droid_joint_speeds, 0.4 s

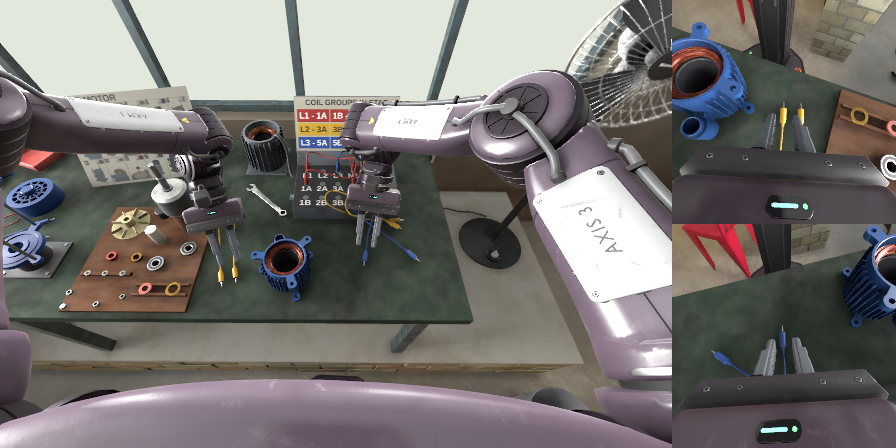R joints 97 -5 -139 53 -74 68 146, 468 -54 46, -59 9 -80, 14 99 0, 23. L joints 104 29 -141 77 -73 56 142, 415 250 44, -61 -21 -77, -31 95 -1, 24. Torso joints 637. Base. Head 2 55. Camera 129 4 589, 57 2 -82, 4 -100 0

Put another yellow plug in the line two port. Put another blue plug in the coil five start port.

[0.00, 0.02, 0.01, 0.02, 0.00, -0.02, 0.00, 0.79, -0.01, -0.01, 0.01, 0.00, 0.00, 0.00, 0.01, 0.79, 0.000, 0.000, 0.000, 0.000, 0.00, 0.00]
